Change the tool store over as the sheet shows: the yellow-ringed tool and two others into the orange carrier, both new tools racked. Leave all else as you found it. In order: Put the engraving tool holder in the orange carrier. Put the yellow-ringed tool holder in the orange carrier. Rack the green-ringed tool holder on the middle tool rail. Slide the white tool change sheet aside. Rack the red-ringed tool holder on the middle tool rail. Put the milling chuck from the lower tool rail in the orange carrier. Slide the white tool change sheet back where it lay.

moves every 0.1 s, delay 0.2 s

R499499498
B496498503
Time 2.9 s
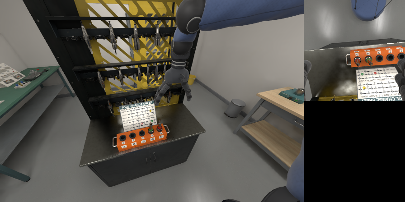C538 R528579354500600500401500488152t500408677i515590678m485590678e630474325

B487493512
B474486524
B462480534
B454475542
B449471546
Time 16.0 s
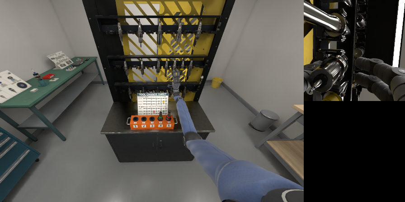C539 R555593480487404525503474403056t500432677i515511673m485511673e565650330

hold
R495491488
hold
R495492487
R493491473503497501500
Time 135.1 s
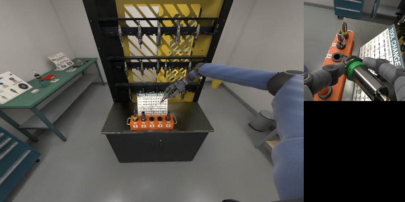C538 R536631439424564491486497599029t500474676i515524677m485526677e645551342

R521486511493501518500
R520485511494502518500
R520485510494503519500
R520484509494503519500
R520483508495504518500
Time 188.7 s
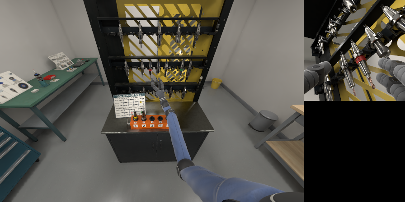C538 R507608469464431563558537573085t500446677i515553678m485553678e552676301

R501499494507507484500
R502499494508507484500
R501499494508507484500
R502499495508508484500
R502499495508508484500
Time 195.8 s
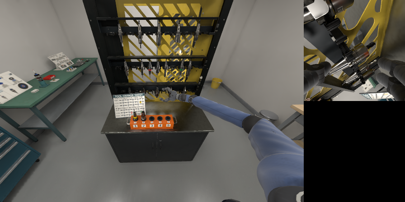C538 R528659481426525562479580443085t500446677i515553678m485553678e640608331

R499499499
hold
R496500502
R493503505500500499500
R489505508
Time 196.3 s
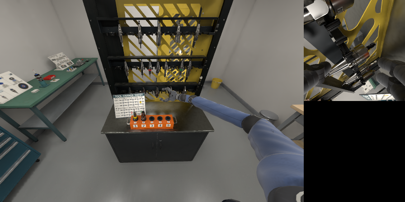C538 R528659482426525563479580444085t500446677i515553678m485553678e640608331

R487505510
R487504510500501499500
R487503511
R488502510500500498500
R488502509499499497500
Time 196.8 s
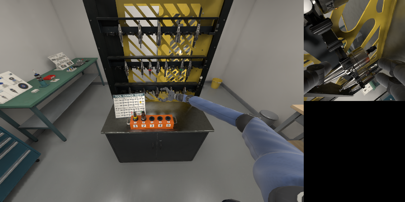C538 R523662487427526563480580443085t500446677i515553678m485553678e634610335

R490500506
hold
hold
hold
hold
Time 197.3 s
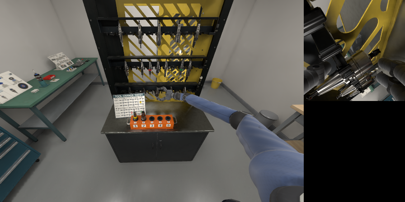C538 R519664491427528562483580443085t500446677i515553678m485553678e628609340

R497499500
R495499502500500499500
R492499504500499498500
R490498505500499497500i500499500
R491498504t500504500i500497500m500497500
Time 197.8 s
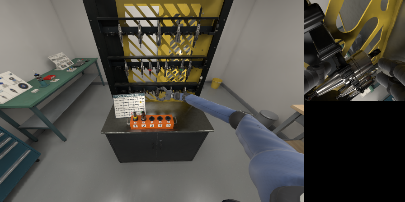C538 R518664492427529562483580443085t500446677i515553678m485553678e627609341

R493498503500500498500t500500499i500499500m500499500
Rt500499500
hold
hold
Rt500505500i500495500m500495500
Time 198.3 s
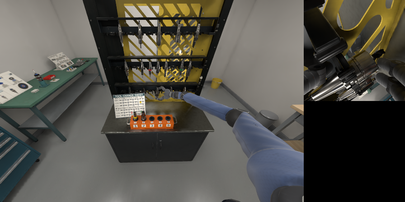C538 R515664494427531561486581443080t500449676i515551678m485552678e624608344

hold
Ri500495500m500495500
Rt500505500i500495500m500495500
Rt500505500i500501500m500495500
Rt500499500i500501500m500495500
Rm500495500
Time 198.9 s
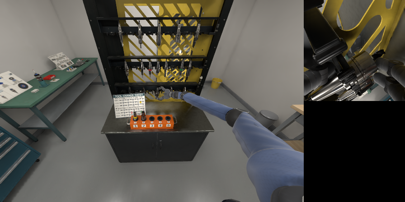C538 R515664494427531561486581442071t500453676i515547678m485547678e624607344

Rt500498500m500495500
Rm500495500
Rm500495500
Rm500495500
Rm500499500
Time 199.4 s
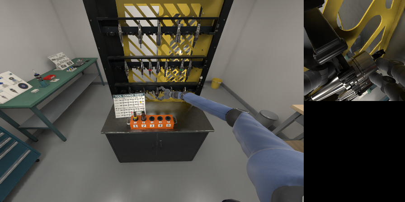C538 R515664494427531561486581442068t500453676i515548678m485539678e624607344

Rt500509499i500493499m500494498
Rt500519497i500486498m500487497
Rt500526494i500480497m500481495
hold
Rt500525494i500479497m500482496
hold
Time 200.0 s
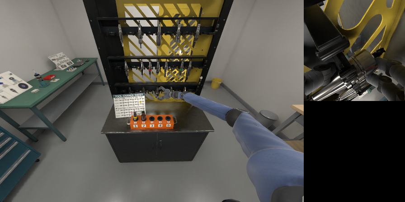C538 R515663494427531561486581442056t500459676i515544677m485532677e624607344

Ri500479496
Rm500484496
hold
hold
R501498495500499501500
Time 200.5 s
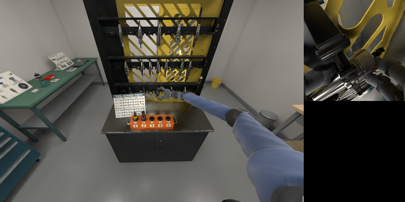C538 R514663494427531561487581443054t500460676i515543678m485530677e624608344

R501495490501499501500
R501494488503498501500
R501493485505498502500
R500494483508498502500
R499494481510497502500
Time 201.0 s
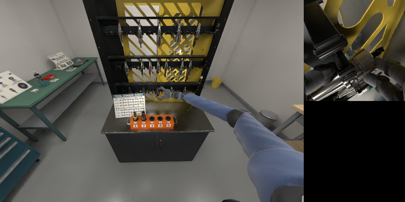C538 R515663492425529560487582445054t500459677i515542678m485528677e625608341

R500494480508495501500
R500493479505493501500
R501491480502492500500
R503491486499492499500t500521494i500477495m500485495
R501492492498493499500t500520494i500476496m500484496
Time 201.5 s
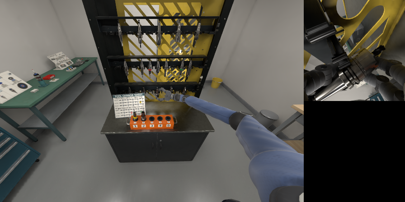C538 R514663485420522556489586451052t500463676i515546678m485529677e628610338

R500496491498494499500
R500495488
R501492486
R500494484
R500494486e505499497
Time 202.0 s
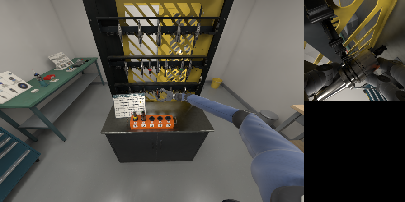C538 R516662480416524548495585447052t500463676i515547678m485530677e631606339

R500496489e503499498
R499497492e501501499
R498497494e499502500
R499497497e497502502
Re496502503
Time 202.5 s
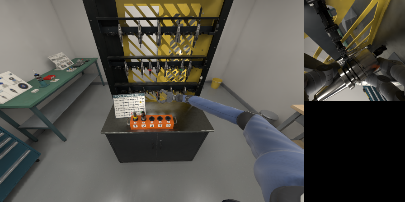C538 R515661475415524548495585448052t500464676i515547678m485530677e635606336

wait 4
R499496498
hold
hold
hold
R509498496497497498500
R520500494494493495500
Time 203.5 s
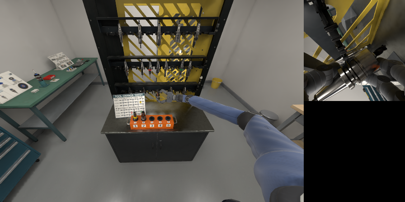C538 R515661474415524548495585448052t500464676i515547678m485530677e635606336

R528500494492491493500
R528500493491491492500
R528501493491491491500
R527502494491492489500
R526502495490493488500
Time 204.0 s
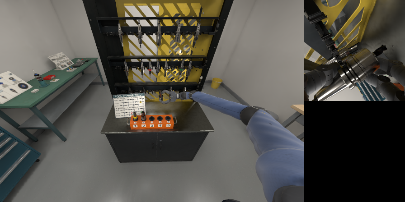C538 R525664472413536535508579439052t500464676i515547678m485530677e637597339

R524501495490493487500
R522502495491494486500
R521502496492495485500
R520502495492497485500
R519501494492498484500
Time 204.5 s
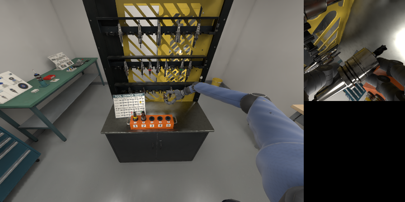C538 R539668469420557517530564430052t500463676i515547678m485530677e633581347

R519502493493499483500
R516502492493500484500
R517503491494501484500
R517503490494502484500
R517503488495503483500
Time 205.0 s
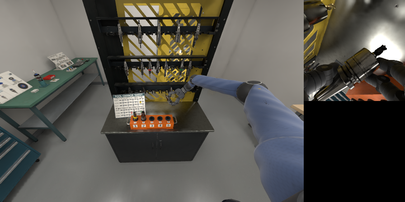C538 R549672466437578506547544423052t500463676i515547678m485530677e626567354

R517503486496504483500
R518504484496504484500
R518505483497505484500
R517506483498506484500
R517507483498506484500
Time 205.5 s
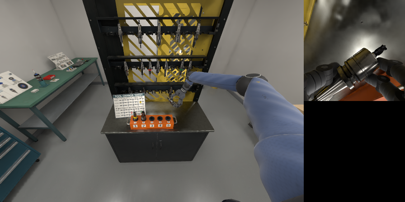C538 R559676460462592502552524418052t500463676i515546678m485529677e623560356

R517508484499505484500
R516508485500505484500
R515509486500505484500e485495508
R514510487501505484500
R513511489502504483500
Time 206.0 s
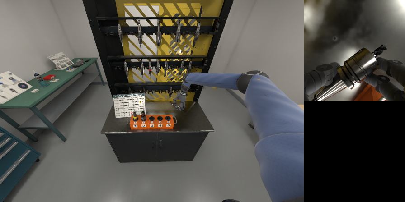C538 R569683452489599503548508412052t500463676i515546678m485529677e623556357

R512512490502504483500
R510513492502503483500
R509514494503503483500
R509514496503503483500
R507512497503502485500
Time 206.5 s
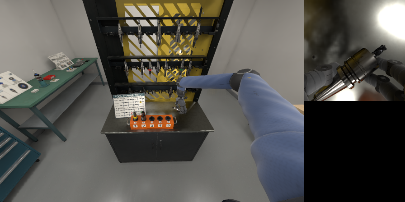C538 R577691448518598506542498409052t500463676i515546678m485529677e614556361

R503506498502501490500
hold
hold
hold
hold
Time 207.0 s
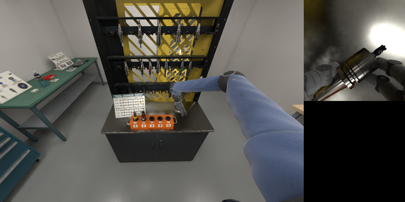C538 R581697447538592509538493408052t500462676i515546679m485529677e604560365

R498498499501500501500
R498500498501499502500
R499501497501499502500
R500501497501500502500
R499501498
